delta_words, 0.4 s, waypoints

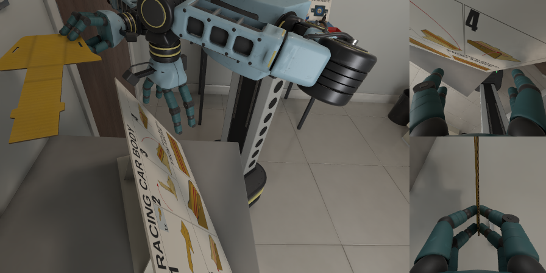R -294 255 558, -67 -3 -75, 2 -100 3, 0, tips 19 -5 130, 19 6 130, -19 6 130, -19 -6 130. L -58 357 439, 0 100 0, -66 0 75, 112, tips 19 66 131, 19 -66 131, -19 -66 131, -19 66 131. Base. Camera 1361, 6 71 71, 100 -8 0

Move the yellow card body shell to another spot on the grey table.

R right 3 up 1 near 1 tipaway 0t500522487i500466474m500466474r500534474 L right 2 near 1 tipaway 0 B476571468
